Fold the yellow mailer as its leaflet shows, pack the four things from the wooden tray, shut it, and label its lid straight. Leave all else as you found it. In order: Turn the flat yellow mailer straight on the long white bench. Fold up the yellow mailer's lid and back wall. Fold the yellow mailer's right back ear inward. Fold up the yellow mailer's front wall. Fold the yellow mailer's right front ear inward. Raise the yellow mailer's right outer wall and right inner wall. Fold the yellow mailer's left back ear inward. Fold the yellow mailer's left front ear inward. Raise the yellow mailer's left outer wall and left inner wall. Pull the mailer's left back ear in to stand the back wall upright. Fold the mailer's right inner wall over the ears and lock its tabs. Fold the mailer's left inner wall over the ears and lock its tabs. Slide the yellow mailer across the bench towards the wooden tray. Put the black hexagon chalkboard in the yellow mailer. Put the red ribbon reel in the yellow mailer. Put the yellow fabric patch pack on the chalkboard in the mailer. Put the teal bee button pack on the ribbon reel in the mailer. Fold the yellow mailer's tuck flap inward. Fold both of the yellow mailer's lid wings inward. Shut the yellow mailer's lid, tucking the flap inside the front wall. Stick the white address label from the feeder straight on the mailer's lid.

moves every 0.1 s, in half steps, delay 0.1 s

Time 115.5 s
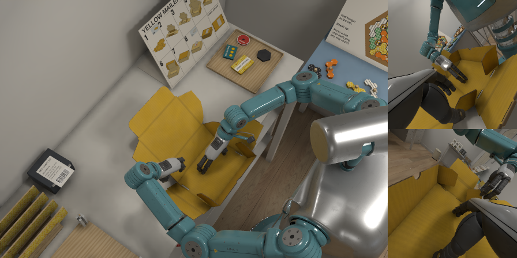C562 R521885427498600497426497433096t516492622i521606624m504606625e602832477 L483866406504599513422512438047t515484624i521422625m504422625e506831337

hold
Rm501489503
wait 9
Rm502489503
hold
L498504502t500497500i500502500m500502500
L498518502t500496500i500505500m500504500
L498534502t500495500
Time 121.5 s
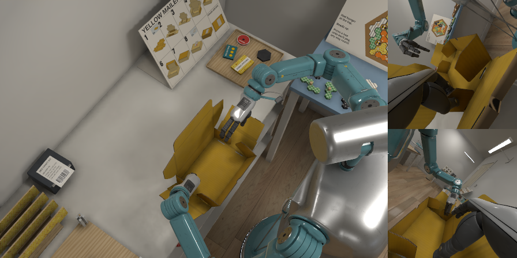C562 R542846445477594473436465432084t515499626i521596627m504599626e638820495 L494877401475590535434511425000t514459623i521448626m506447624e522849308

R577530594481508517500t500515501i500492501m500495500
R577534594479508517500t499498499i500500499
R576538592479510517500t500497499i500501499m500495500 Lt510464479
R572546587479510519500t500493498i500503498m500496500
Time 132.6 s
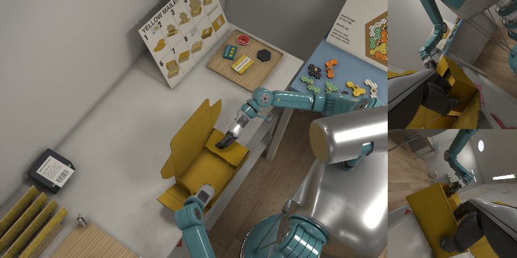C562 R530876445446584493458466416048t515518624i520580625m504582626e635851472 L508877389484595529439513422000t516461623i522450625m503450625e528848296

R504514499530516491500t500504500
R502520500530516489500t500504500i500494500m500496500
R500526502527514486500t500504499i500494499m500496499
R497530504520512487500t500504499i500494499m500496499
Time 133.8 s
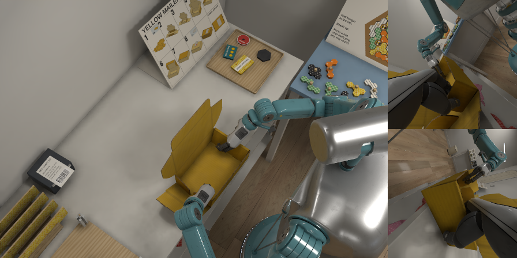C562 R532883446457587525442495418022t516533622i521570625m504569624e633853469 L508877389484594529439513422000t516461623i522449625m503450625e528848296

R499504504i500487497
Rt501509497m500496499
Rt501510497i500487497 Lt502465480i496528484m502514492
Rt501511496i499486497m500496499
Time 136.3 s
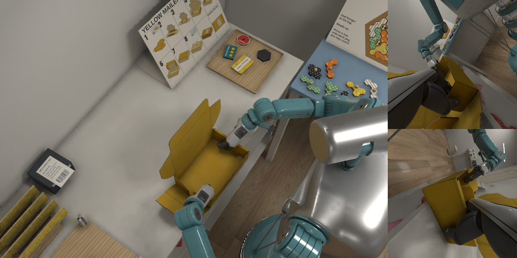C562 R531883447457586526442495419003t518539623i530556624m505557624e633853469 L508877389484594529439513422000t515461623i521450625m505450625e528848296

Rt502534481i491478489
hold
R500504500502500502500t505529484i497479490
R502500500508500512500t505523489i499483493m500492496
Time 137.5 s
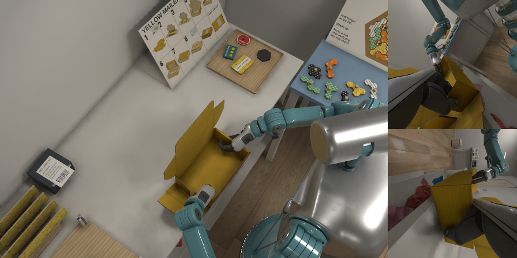C562 R532882446439570538443495418005t516538623i520557625m505559624e642856465 L509877389484594529439513422000t515461623i521450625m505450625e528848296

R504536503i500490496
R503522505506498503500 L496502501
R503508505t501511496i500493497m500497499 L496500501t502473487i497521489m500511493
R501504504t501504499i500497499m500499499 L498498502t500490497i499507497m500504498
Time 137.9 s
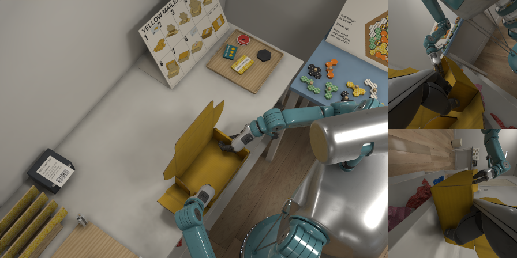C562 R532882446441571538443496418005t515538623i521557625m504558624e641856465 L508877389484594529439513422000t515461623i521450625m505450625e527848296

Rt500499500i499500500m500501500 L498498500t500501500i500499500m501500500
Rt500498500i499501500 L498500500t500501500i500499500m502499500
Rt500498500i500502500m500502500 Lt500501500i500499500m500498500
Rt500498500i500502500m500503500 Lt500502499i500499499m500498499
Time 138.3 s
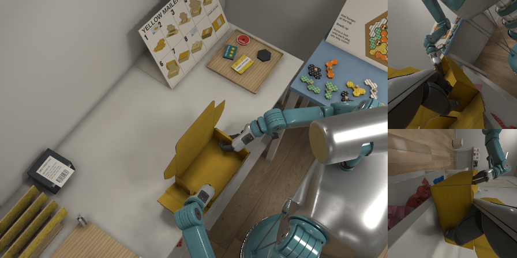C562 R532882446439569539443496418008t515536623i520559625m504559624e642857464 L508877389484594529439513422001t515463624i522447626m505448626e527848296

Rt500494500i500506500m500506500 Lt500505499i500493499m500493499
Rt500490500i500508500m500508500 Lt500511500i500483500m500486499
Rt500491501i500508501m500507501 Lt500514501i499482499m500485500
Rt500494501 Lt500509501i499489500
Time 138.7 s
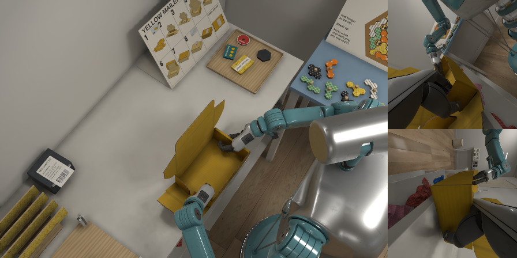C562 R532882447439569539443496418023t515529623i521566625m504567624e642857465 L508877389483594529439513422019t515470623i522436625m504437625e527848296

Rt500497501 Lt500503501i500497500
Rm500501500
R504502501502500500500t500499500 L502496500500498498500i500501500
R515474492 L507472495508492489500i500501500
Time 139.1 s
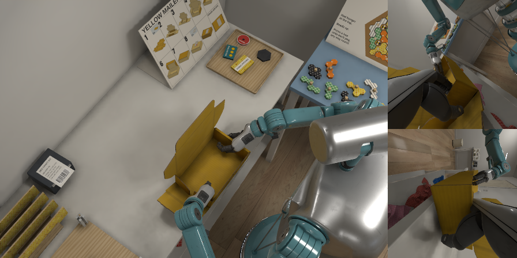C562 R532881447439569539443496418030t515524624i521569626m504570625e642857465 L508877389484594529439513422031t515476624i521430625m504430625e527848295

R528438480500500500500t500498500i500502500m500502500e509492510 L512444492516486476500t500499500i500501500m500501500
R533410471498500500500e498488514 L506416489522480463500i500501500
R528406466495500493500t500498500i500503499m500502500e476494510 L492398488528474454500t500499500i500502500
R505430468481508479500t500493500i500507499m500507500e433500499 L465396490533472451500t500496499
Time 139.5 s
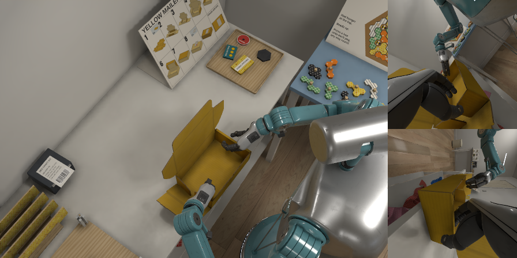C562 R538868442440570539443497418034t515523624i521571626m504571625e641855466 L510863388498592539453534419030t515475624i521431625m505431625e529846291

R481458470468518462500t500498500i500502500m500502500e394502490 L444408484533470447500t500499500m500502500
R464478472461520455500t500494500i500506500m500506500 L439446453536468443500t500497500i500501500m500501500e540522491
R460488475461520455500t500498500i500502500m500502500 L447486418536468443500t500493498i500504499m500502499
R460496475461520455500t500492500i500508500m500507500 L459520394535468447500t500499500i500501500m499500500
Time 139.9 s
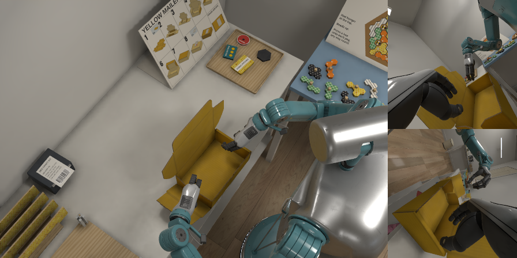C562 R534860436465590526433495426044t515518624i521576625m504577625e619855463 L500847381520575563491565425025t515473624i521433625m505432625e537850288

R459502477461520455500t500498500i500502500m500501500 L468540387533470449500t500496499i500503500m500502500
R459514481468516460500t500493500i500506500m500506500 L475558394533468449500t500503501i500499501m500499501
R460526483477510470500t500498500i500501500m500502500 L481572410533464447500t500496499i500503499m500502499
R464550484489502484500t500493500i500507500m500507500 L492596442530458442500t500503501i500499500m500501500
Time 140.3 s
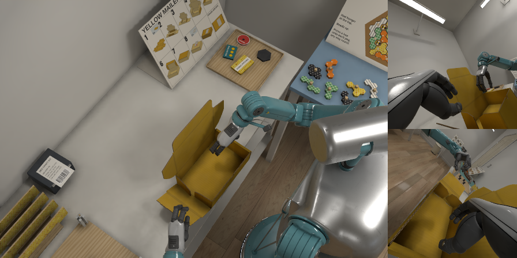C562 R527862430497600504423500436055t515512624i521582625m504582625e603851457 L494854360526548584534577446021t515470624i521434625m504433625e556856286

R468572486499496494500t500498500i500502500m500502500 L500614476528456444500
R477588492505494497500t500493500i500506500m500506500 L506602511522462453500m500500501
R487588496t500490500i500510500m500510500 L508574538514472466500
R494576499t500485500i500515500m500515500 L505538552507484481500
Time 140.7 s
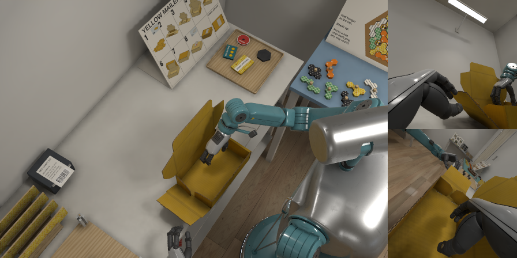C562 R521878428504600502425504434066t515506625i521587625m504587625e602853453 L493873357513523597572565475023t515472624i521434625m504434625e571863297

R498558498500500502500t501483499i500513500m500517500 L503510551e510508524
R500532500i500509499 L501500533
Ri500505499m499514501
Rm499515500
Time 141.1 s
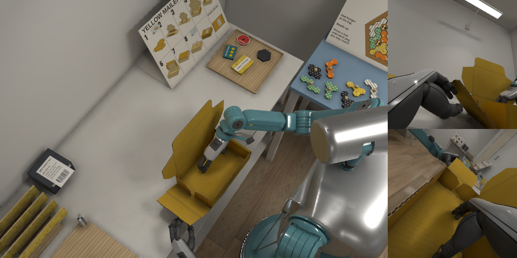C562 R521885427500600501425501434096t515489623i521604625m505595624e605854452 L494876366510520598576562480023t515472624i521434625m504434626e572864301

Rm499517500
Rm499520500 L498500500
Rm498521500
Rm498520499
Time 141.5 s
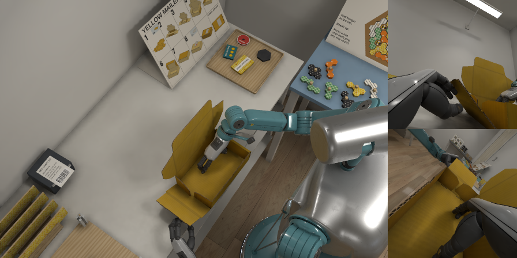C562 R521885428499600500425500434096t515488623i521605624m505601624e605855452 L494876366510520597576562480023t515472624i521434625m504434626e572864301

Rm498517499
hold
Rm499506500
Rm500500501
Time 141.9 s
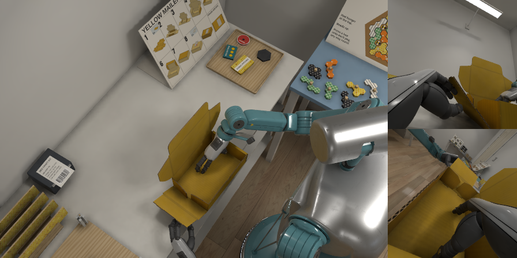C562 R521886428499600500425499434096t516487623i521606624m503619623e606855452 L494876366509520597576562480023t515472624i521434625m504434626e572864301

Rm500496501 L496498501497504508500t500503500i500497500m500497500
Rt500501500m500494502 L489494502490510521500
Rm500491502 L483488503484518536500t500505500i500495500m500495500
Rm501489503 L481484505478526547500t500506500i500495500m500495500
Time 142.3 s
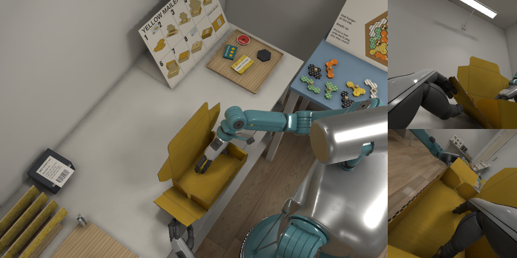C562 R520886427499600500425500434096t515487623i521606624m503619623e605855452 L493875366512526596568568473028t515475624i521432625m504431626e567864300

Rm501487503 L481480507475530551500
Ri501501500m501485504 L481480505476530549500t500507500i500493500m500493500
Rt500502501m501483504 L485482506476532545500t500504500i500496500m500496500
Rm501482504 L487484506477534543500t500508500i500492500m500492500
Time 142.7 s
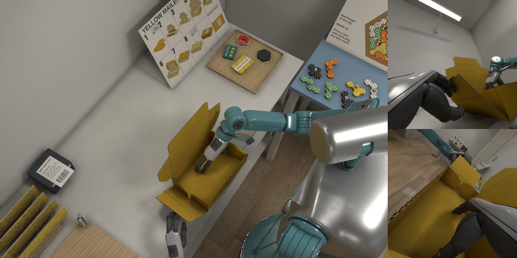C562 R520886427499600500425499434096t515487622i521604625m503617623e605855452 L490872366518547586533580449042t515481624i521425625m504424626e551860296

Ri501502499m502480504 L489484506475534540500t500503500i500497500m500497500
Rt499503501i501503499m502478504 L491482505476532536500t500507500i500492500m500493500
Rm502477504 L496482510480534535500t500503500i500497500m500498500
Rm502477503 L499482518485536530500t500508500i500492500m500493500
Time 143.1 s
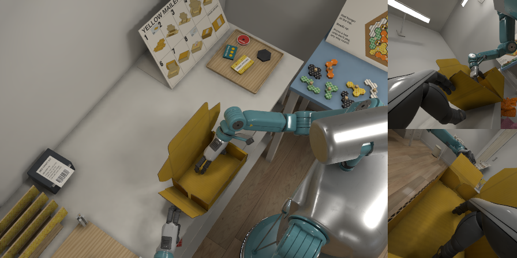C562 R520886427499600500425499434096t515488623i522606624m504614623e605855452 L488869367521567571495574432055t515488624i521418625m504418626e538854295

Rm501477503 L506480527493534519500t500509500i500491500m500492500
Rt500502500i499499500m501477503 L516482539505528505500
Rm501477503 L524486549511524498500m500494499
Rm501477503 L526490551509520495500i500499500m500497500
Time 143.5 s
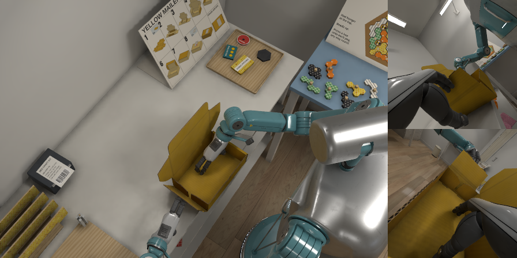C562 R520885426499600500425499434096t515489623i521606624m504608624e605855452 L490865373529571565472571435072t515496625i521410625m504410626e530852301

Rt501500500 L526492553507518495500m500499500e484502536
Rt501498500m501482503 L526496553507516497500m500501500
Rm500486503 L511502553508514503500
Rt500498500m500488503 L493506554511514508500i500499500
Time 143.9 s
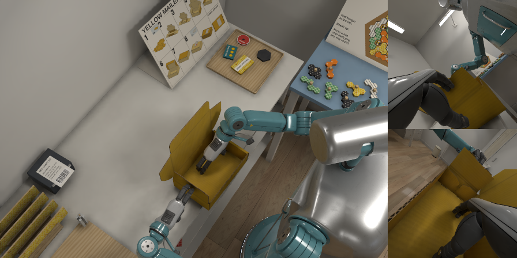C562 R520885426498600500425499434096t515489623i521606624m505600625e605855452 L496864384539567564465575443073t515497624i521410625m504409625e526853310

Rm500490503 L482510556512512514500t500499500
Rm500491503 L482514556511510518500
Rm500493502 L494522550508506526500i500501500
Rm500494502 L507534542500500535500t501492500i499506500m500503500
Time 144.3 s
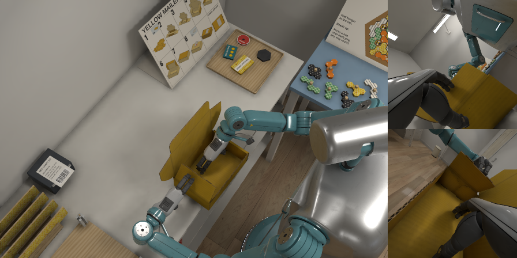C562 R520885427498600500425498434096t515488623i521606624m505600626e605855452 L493866395537565566452575454073t515497624i521409625m504409625e521850321

Rm500495502 L515540529493494541500t501481500i499513500m500507500
Rm500496502 L514538515486490544500t502467496i499524499m500512499
Rm499497501 L508530503482486544500t502468493i500525497m500514498
Rm499497501 L506524499481484539500t502478494
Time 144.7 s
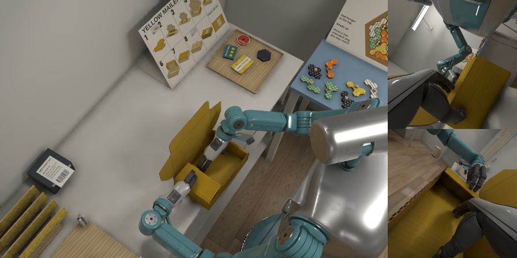C562 R520885427498600500425498434096t515488623i521606624m505601626e605855452 L495873399513577563435554447043t515478624i520422625m504419625e526854316

Rm499499501 L510518500480484533500t503481495i500517497m500511499
Rm499500501 L511516498481484531500t503489498i500513498m500507500
Rm499500501 L509516495481484529500t505488498m500506500
Rm499501502 L507520495479484527500t506486497i500509498m500505500
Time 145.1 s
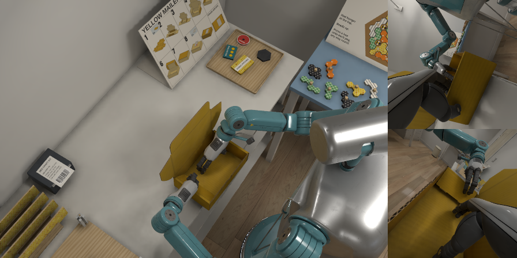C562 R520885427498600500425499434096t515488623i521606624m505602625e605855452 L495876398484584551431528433023t513470622i521434624m504431623e530855308

Rm499501502 L502528498480484525500t505485496i500509498m500505499
Rm499502502 L502538502481484519500t504486496i499510498m500505499
L498538502484488511500t504486496i499512498m500505500
Rm499503501 L496532497t504485495i500514496
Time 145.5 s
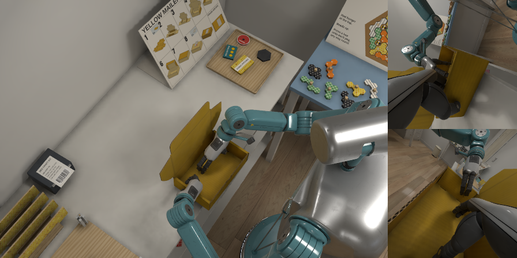C562 R521885427498600500425499434096t515488623i521606624m504604626e605855452 L495880398464586537436507423017t514466622i520434624m504436623e532855306

L493526495t503483494i500515496m500505499
Rm499503501 L491526492t503482493i500516495
Rm499503501 L489526492t504481493
hold
